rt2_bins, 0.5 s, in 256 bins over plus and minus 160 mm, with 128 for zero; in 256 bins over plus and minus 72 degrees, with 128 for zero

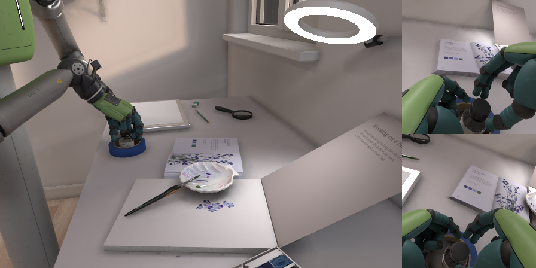R 360 101 70, -12 27 -96, 98 17 -7, 41, tips 15 19 125, 23 75 126, 6 75 125, -10 39 64, -21 39 59. L 351 120 43, 26 -72 -64, -94 -34 0, 40, tips 15 -9 124, 15 -84 125, 6 -44 74, -10 -40 66, -21 -39 60. Camera 788 -635 385, -24 90 -37, 97 24 -3

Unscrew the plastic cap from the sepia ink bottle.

0 128 129 128 129 126 118 145 128 128 128 128 128 128 128 128 128 128 129 129 128 128 128 128 128 128 128 128 128 149 128 128 128 128 128 128 128 128 128 128 128 128 128 128 128
